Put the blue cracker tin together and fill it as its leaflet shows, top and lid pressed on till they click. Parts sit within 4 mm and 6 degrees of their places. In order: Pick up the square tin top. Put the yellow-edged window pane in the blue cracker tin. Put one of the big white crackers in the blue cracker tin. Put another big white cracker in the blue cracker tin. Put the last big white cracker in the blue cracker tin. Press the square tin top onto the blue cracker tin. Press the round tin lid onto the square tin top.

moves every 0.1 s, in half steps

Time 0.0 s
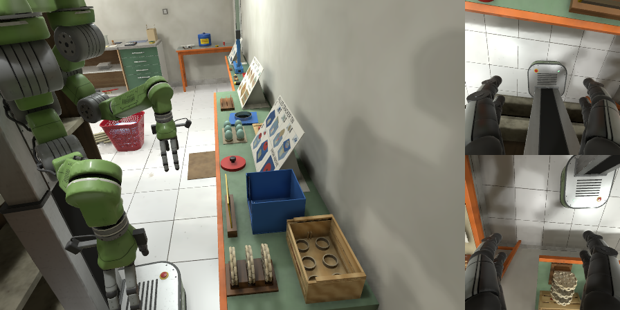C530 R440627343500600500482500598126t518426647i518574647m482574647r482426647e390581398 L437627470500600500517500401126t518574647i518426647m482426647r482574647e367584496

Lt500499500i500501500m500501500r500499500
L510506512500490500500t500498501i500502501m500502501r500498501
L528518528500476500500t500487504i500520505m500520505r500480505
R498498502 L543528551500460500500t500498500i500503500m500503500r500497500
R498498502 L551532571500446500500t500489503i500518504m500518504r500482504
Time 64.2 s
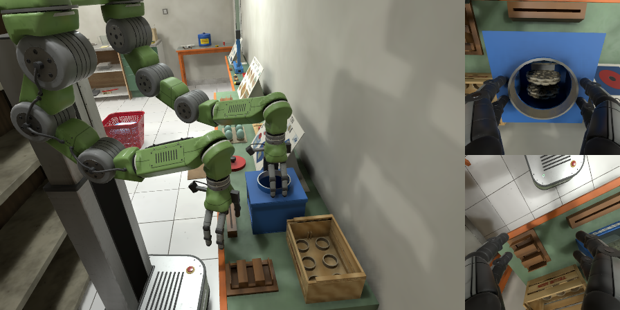C530 R486641393500600500536500593108t518438646i518562647m482562647r482438647e410589405 L528634436500600500494500600121t518569647i518431647m482431647r482569647e461580475

L475456540
L453468573
L440480597
L442486605
L446492607
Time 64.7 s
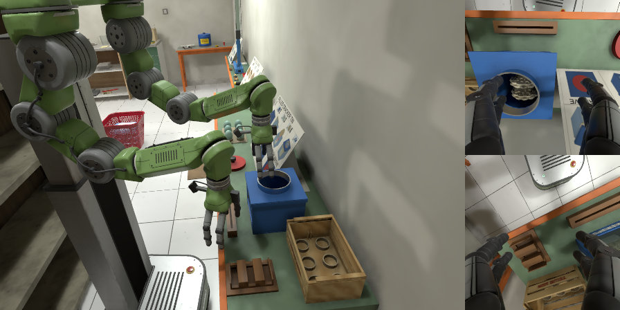C530 R486641393500600500536500593108t518438646i518562647m482562647r482438647e410589405 L518626454501600499494501600126t519572647i518428647m482428647r482572647e450586486

L450498607
L454504607
L456508607502498502500
L458510609
L460514611
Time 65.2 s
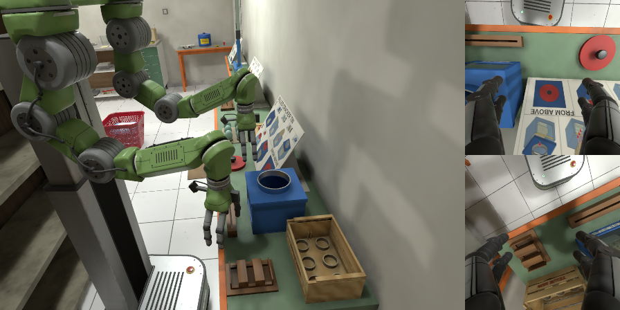C530 R486641393500600500536500593108t518438646i518562647m482562647r482438647e410589405 L507627481501600499494501600126t519572647i518428647m482428647r482572647e435590499

L462522609
L464528609
L466536607
L466542603
Re500502500 L466554597e464504511
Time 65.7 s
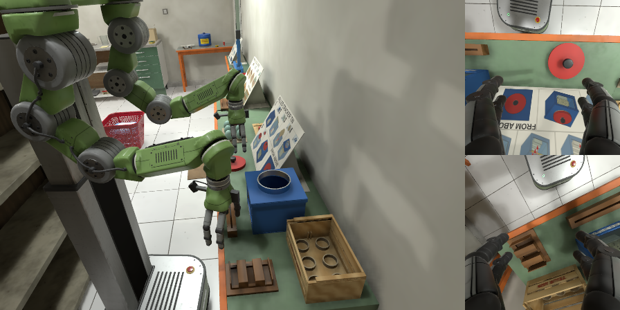C530 R486641393500600500536500593108t518438646i518562647m482562647r482438647e410589405 L499635508501600499494501600126t519572647i518428647m482428647r482572647e424593505

L467566587
L469578568
L475586546
L486576524
L492558510
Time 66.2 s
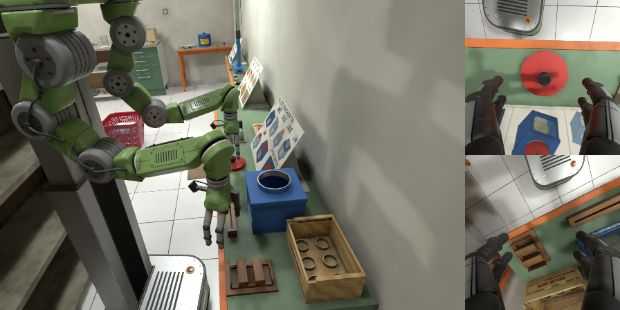C530 R486641393500600500536500593108t518438646i518562647m482562647r482438647e411589405 L493654524500600499494501600126t519572647i518428647m482428647r482572647e418597506

L496532502
hold
hold
hold
hold
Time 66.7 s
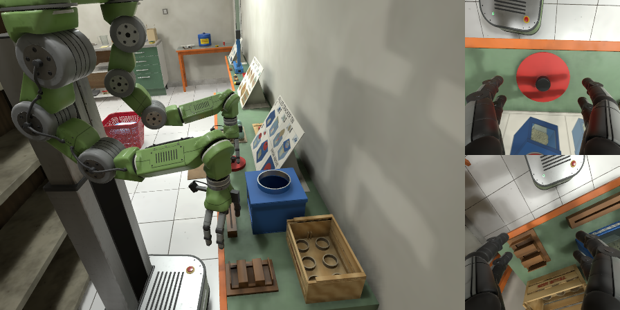C530 R486641393500600500536500593108t518438646i518562647m482562647r482438647e410589405 L492658524500600500493500600126t519572647i518428647m482428647r482572647e417598506

L496518502
L496536502t500498500i500502500m500502500r500498500
L496544502t500495501i500506502m500505502r500494502
L498542500t500486504i500521505m500520505r500479505
L498536500502500500500t500498501i500503501m500503501r500496501
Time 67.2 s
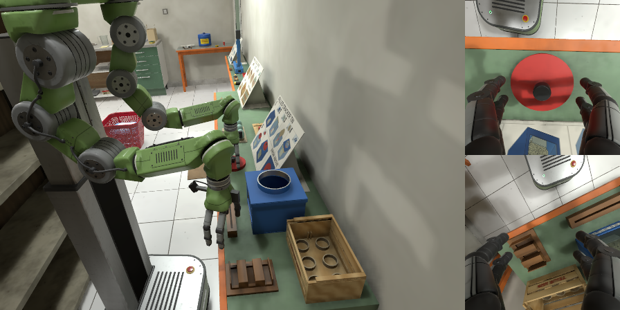C530 R486641393500600500536500593108t518438646i518562647m482562647r482438647e411589405 L492666524500600500493500600116t519566648i518435649m482434649r482565649e417600506

L498528500t500491502i500514503m500514503r500485503
L496518500t500508497i500491496m500491496r500510496
Li500491496m500491495r500510496
Lt500508497i500489496m500489495r500512496
Lt500496499i500499499m500497498r500501499
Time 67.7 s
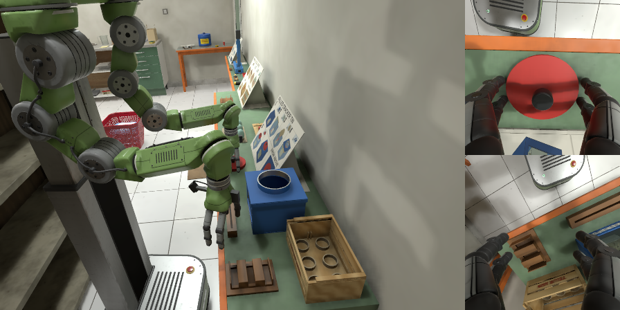C530 R486641393500600500536500593108t518438646i518562647m482562647r482438647e411589405 L492670524500600500493500600125t519570646i518429646m482430646r482570646e417601506

Lt500491500i500509500m500506500r500492500
Li500513501m500508501r500487501
Li500506500m500508501r500494500
Lt500503500i500500501m500507500r500496500
Lt500496502i500513502m500512502r500489502
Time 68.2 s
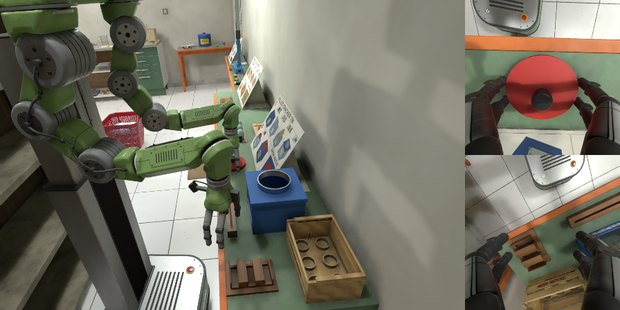C530 R486641393500600500536500593108t518438646i518562647m482562647r482438647e410589405 L492670524500600501493499600110t519563646i518436646m482435646r482562646e417601506

Lt500480503i500535501m500532502r500467501
Lt500464501i500554494m500553496r500446495
Lt500461499i500557492m500557493r500441492
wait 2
Lt499463499m500556493r500443492
Lt499465500i500554494m500553495r500446494
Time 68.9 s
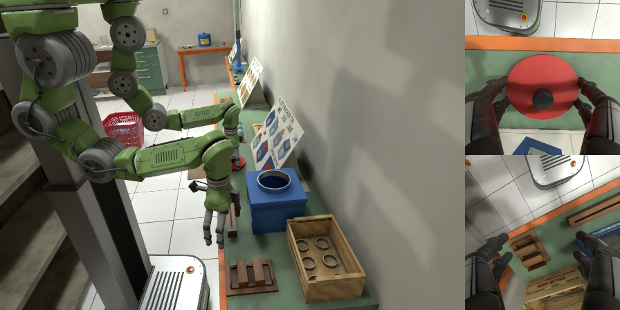C530 R486641393500600500536500593108t518438646i518562647m482562647r482438647e410589405 L492670524500600501493499600105t519562647i518440647m482440647r482560647e417601506

L498494500t499470501i500548496m500547497r500452496
L498472500t499472501i500545497m500543498r500455497
L500444498t499474501i500542498m500541499r500458498
L504414488t499475502i500540499m500539500r500459499
L508398476t499476502i500539499m500538500r500460499
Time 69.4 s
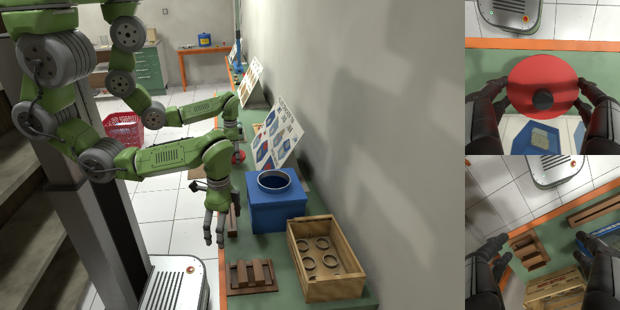C530 R486641393500600500536500593108t518438646i518562647m482562647r482438647e411589405 L492657523501600501493499600106t519562647i518440647m482439647r482561647e417599506

L517394460r500461499
L523402446t500474501i500541498m500540499r500458498
L529414432t500473501i500543498m500542499r500456498
L533424421
L535436411t499472501i500545497m500544498r500455497
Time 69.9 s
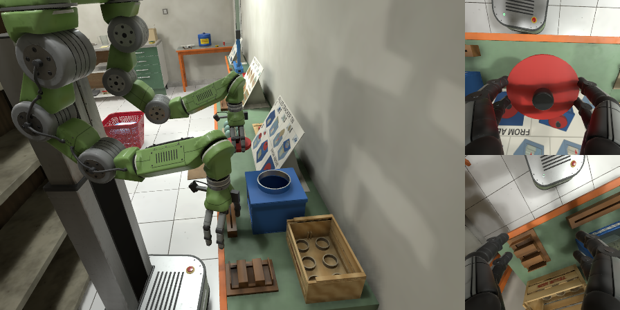C530 R486641393500600500536500593108t518438646i518562647m482562647r482438647e411589405 L498636509500600501493499600105t519562647i518440647m482440647r482561647e423593505

L536448403t499472501i500546497r500453497
L538460399
L538468397r500454497
L540476395
L540482395
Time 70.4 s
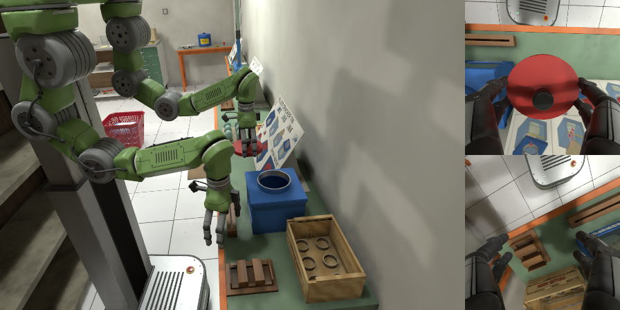C530 R486641393500600500536500593108t518438646i518562647m482562647r482438647e410589405 L509626481500600501493499600106t519562647i518440647m482439647r482561647e437588499

L542486395
L542490395
L542494395
L542496395
L544496397
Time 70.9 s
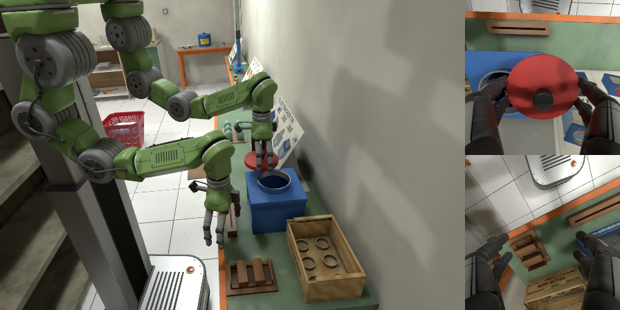C530 R486641393500600500536500593108t518438646i518562647m482562647r482438647e410589405 L520625453499600502493498600106t519562647i518440647m482439647r482561647e452584486

L544496401
L537498417
L529500438
L517510466
L506518488
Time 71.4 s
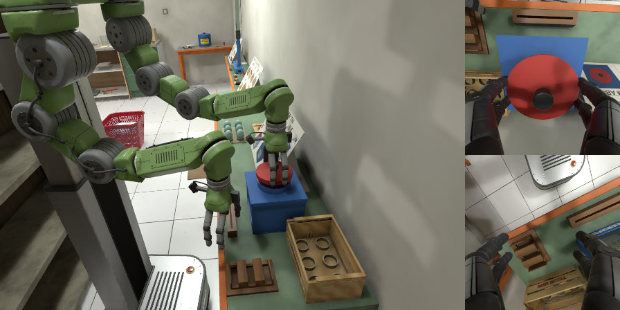C530 R486642392500600500536500593108t518438646i518562647m482562647r482438647e410589405 L528626436499600501493498600106t519562647i518440647m482439647r482561647e463577475

L498516502
L498504504
hold
hold
hold
L498504502
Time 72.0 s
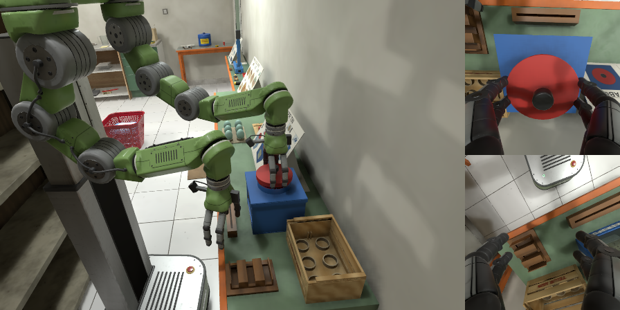C530 R486641393500600500536500593108t518438646i518562647m482562647r482438647e410589405 L528628436500600501493499600106t519562647i518440647m482439647r482561647e462578475

L498508502500500502500
L498510502
L500508502
L498510502
L498510502
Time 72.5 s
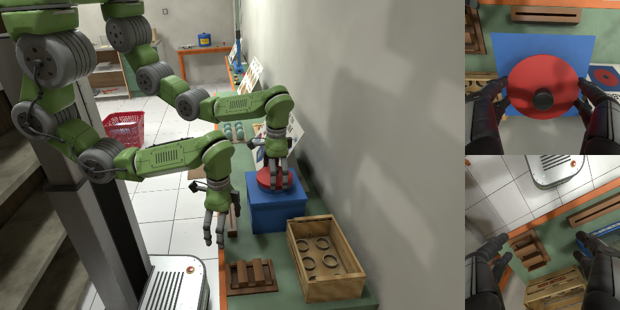C530 R486641393500600500536500593108t518438646i518562647m482562647r482438647e410589405 L528631436499600501493499600106t519562647i518440647m482439647r482561647e463579475

L496510502
L498508500
L498508500
L498508502
L498510502
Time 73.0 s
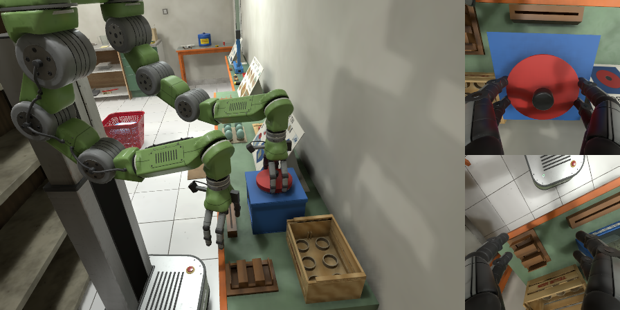C530 R486641393500600500536500593108t518438646i518562647m482562647r482438647e410589405 L528633436499600501493499600106t519562647i518440647m482439647r482561647e462579475

L498514502
L498518504t499472501i501545497m501543498r501455497
L498522504
L498522504
L500500500500500500500i500544497
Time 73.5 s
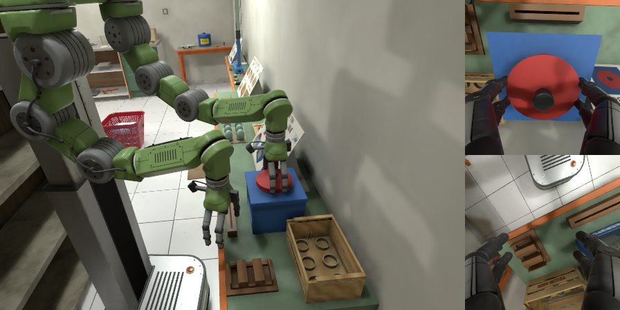C530 R486641393501600500536500593108t518438646i518562647m482562647r482438647e411589405 L528633436500600500493500600106t519562647i518440647m482440647r482561647e463579475

L500500502
hold
hold
hold
hold
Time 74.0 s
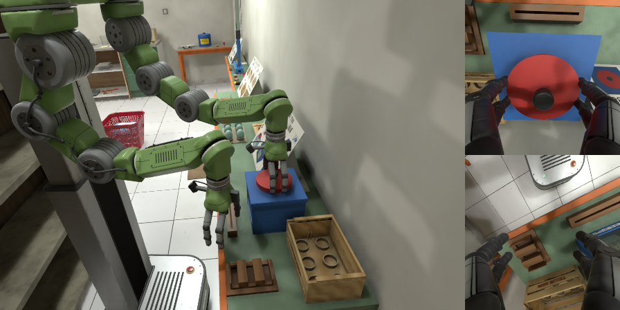C530 R486641393500600500536500593108t518438646i518562647m482562647r482438647e410589405 L528633436500600500493500600106t519562647i518440647m482440647r482561647e462580475

L498498502i500543498m500542499r500456498
hold
hold
hold
Lt500478502i500535500m500534501r500464500
L500500500t500492502i500513502m500513502r500486502
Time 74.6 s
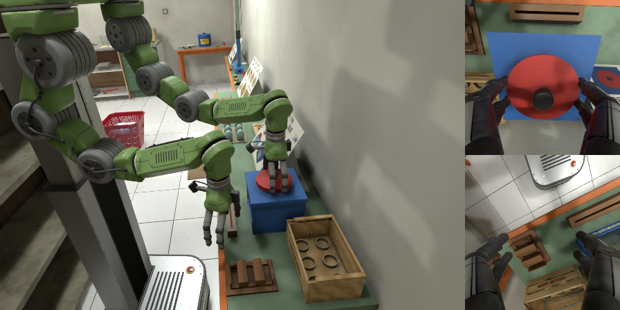C530 R486641393500600500536500593108t518438646i518562647m482562647r482438647e410589405 L528633436500600500493500600106t519562647i518440647m482439647r482561647e462580475

Lt500501500i500499500m500499500r500501500
Lt500501500r500501500
Lt500501500i500498500m500498500r500501500
Lt500501500i500498500m500498500r500501500
L498498502t500504500i500495500m500495500r500504500
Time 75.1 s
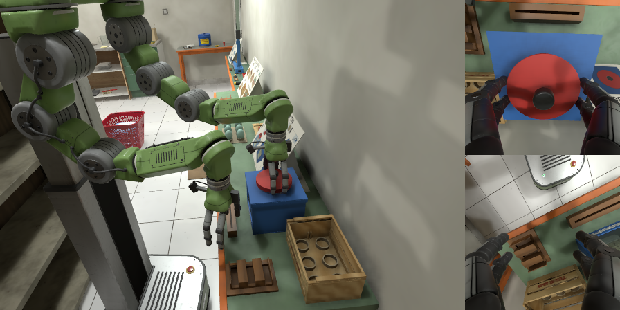C530 R486641393500600500536500593108t518438646i518562647m482562647r482438647e410589405 L528633436499600500493500600113t519566647i518437647m482436647r482564646e462580475

Lt499508499i500491500m500491500r500509500
Lr500507500
Lt499503500
hold
hold
L498496502t500499500
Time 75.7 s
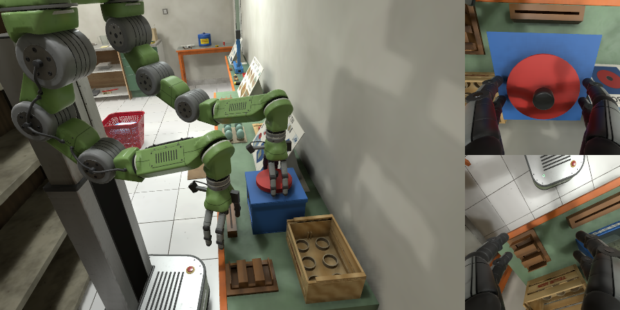C530 R486641393500600500536500593108t518438646i518562647m482562647r482438647e410589405 L528633436500600500493500600126t518573647i518428647m482428646r482572646e462580475

L498474502
L494450506
L466444525
L431454549
L409462561
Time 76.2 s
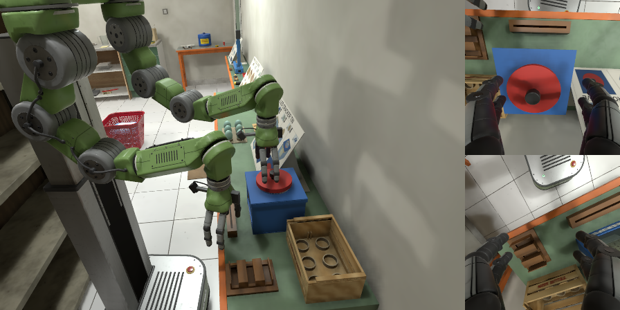C530 R486642392500600500535500593108t518438646i518562647m482562647r482438647e410589405 L520623442500600500493500600126t518572647i518428647m482428646r482572646e457581478

L403462560
L403464556
L409468549
L427474537
L448482525
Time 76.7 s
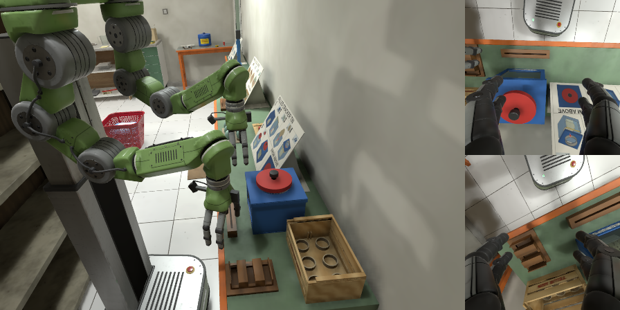C530 R486641393500600500536500593108t518438646i518562647m482562647r482438647e410589405 L498614454501600499493501600126t518572647i518428647m482428647r482572646e437581490

L470490516
hold
hold
hold
hold
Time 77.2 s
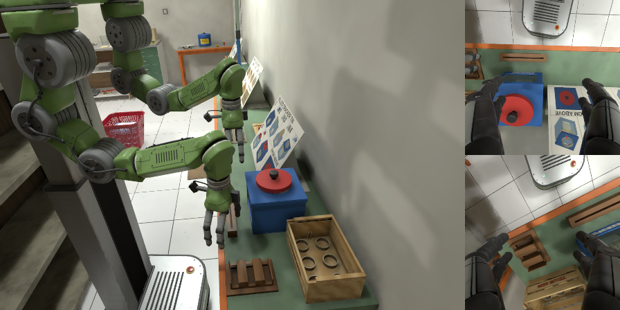C530 R486641393500600500536500593108t518438646i518562647m482562647r482438647e411589405 L496614456500600500493500600126t518572647i518428647m482428647r482572646e434579492

hold
L496500502
L496500502
hold
hold
hold
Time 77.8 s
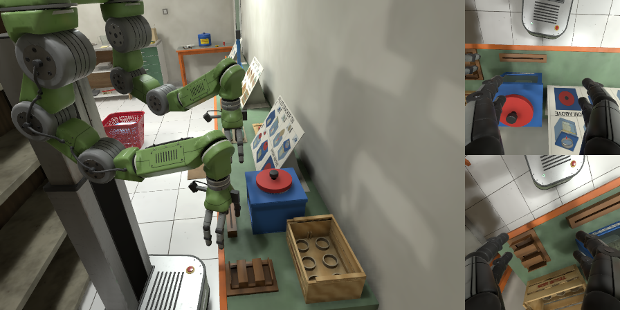C530 R486641393500600500536500593108t518438646i518562647m482562647r482438647e410589405 L496614456500600500493500600126t518572647i518428647m482428647r482572646e434579492

hold
hold
hold
hold
hold
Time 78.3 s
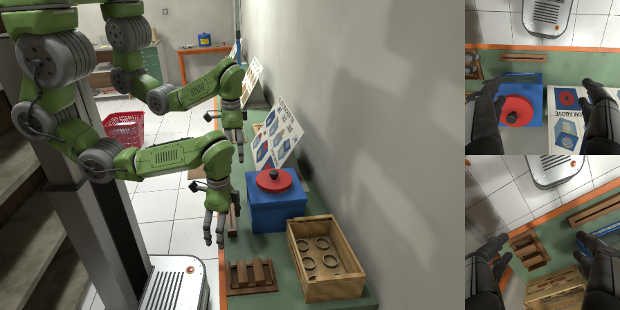C530 R486641393500600500536500593108t518438646i518562647m482562647r482438647e410589405 L496614456500600500493500600126t518572647i518428647m482428647r482572646e434579492

done
